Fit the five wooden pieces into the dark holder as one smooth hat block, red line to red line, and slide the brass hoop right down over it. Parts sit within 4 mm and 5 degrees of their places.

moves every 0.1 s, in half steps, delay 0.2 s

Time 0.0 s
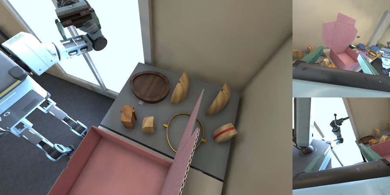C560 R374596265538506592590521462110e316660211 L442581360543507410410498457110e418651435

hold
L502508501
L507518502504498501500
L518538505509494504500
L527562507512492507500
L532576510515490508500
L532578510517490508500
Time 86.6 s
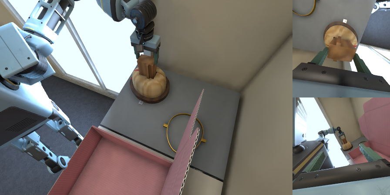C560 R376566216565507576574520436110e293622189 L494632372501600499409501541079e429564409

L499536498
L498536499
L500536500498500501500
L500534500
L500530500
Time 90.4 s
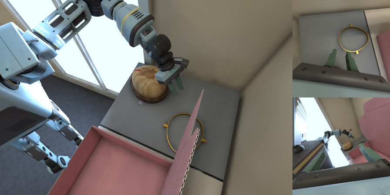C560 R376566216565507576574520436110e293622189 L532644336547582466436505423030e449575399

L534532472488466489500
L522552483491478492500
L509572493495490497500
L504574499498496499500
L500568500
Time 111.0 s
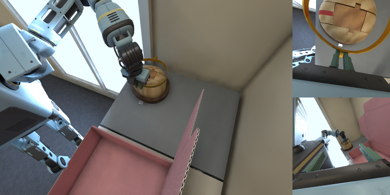C560 R376566216565507576574520436110e293622189 L484650350504600506590499457014e441566403

hold
L501504502501498502500
L501514504
L504528505502498499500
L503540503502498499500
L500546500500498500500e515518496
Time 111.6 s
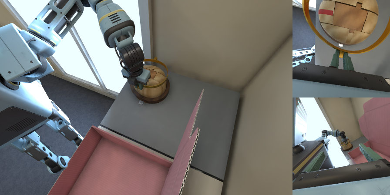C560 R376566216565507576574520436110e293622189 L485653350503600505591499458014e442567402

L500546500
L500542500
L500538500
L500536500
L500534500
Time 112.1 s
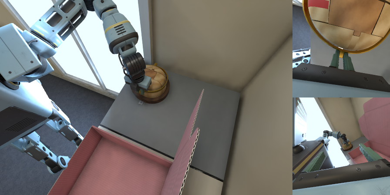C560 R376566216565507576574520436110e293622189 L485665351503600505591499459014e446571400

L498530501
L500526500
L500520500
L500516500
L500510500
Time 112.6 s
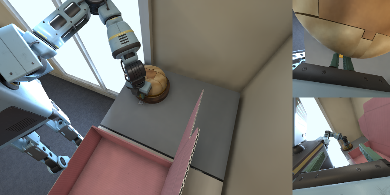C560 R376566216565507576574520436110e293622189 L485674351503600505591499459014e450574398

L500506500
hold
hold
L500500500498500501500
hold
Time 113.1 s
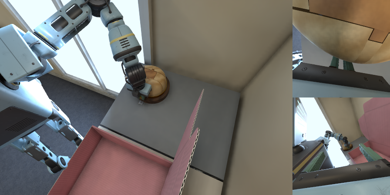C560 R376566216565507576574520436110e293622189 L485676351503600506591499458014e451575397

hold
L500502500498500501512
hold
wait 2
L500500500
L500494500
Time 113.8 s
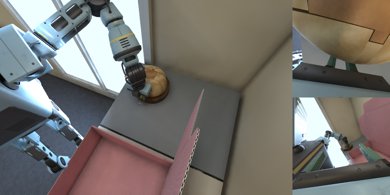C560 R376566216565506576574520436110e293622189 L485677351503600505591499458026e451575397

L500484500
L500466500
L500444500e476484517
L501422502
L500408500
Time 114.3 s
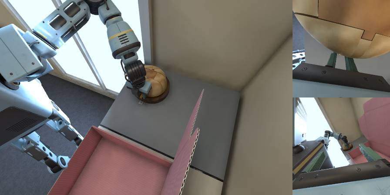C560 R376566216564506576574520436110e293622189 L485669350503600505591499459026e447572400

L496404493
L493406483502500501500
L485416469e491494505
L479428456e504504499
L475442449500500500500
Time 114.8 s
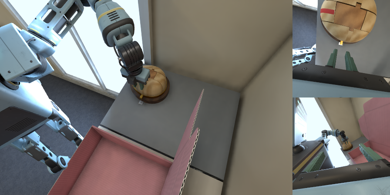C560 R376566216564506576574520436110e293622189 L483644346503600505591500459026e441566403

L476456451
L481472464500500500500
L490484480
L495494489
L498498494
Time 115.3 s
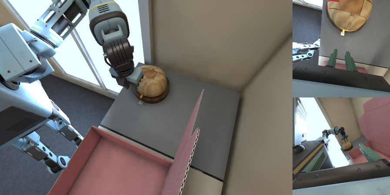C560 R376566216564506576574520436110e293622189 L478633335503600505591500459026e444568401

hold
hold
L500500500
hold
hold
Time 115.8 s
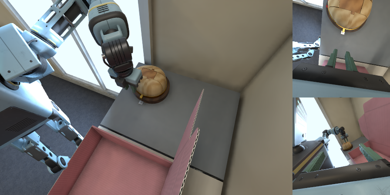C560 R376566216565507576574520436110e293622189 L478633335503600505591500458026e445568400

hold
hold
hold
hold
hold
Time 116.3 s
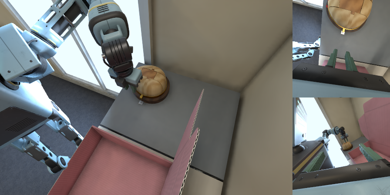C560 R376566216565507576574520436110e293622189 L478633335503600505591500458026e445568400

done
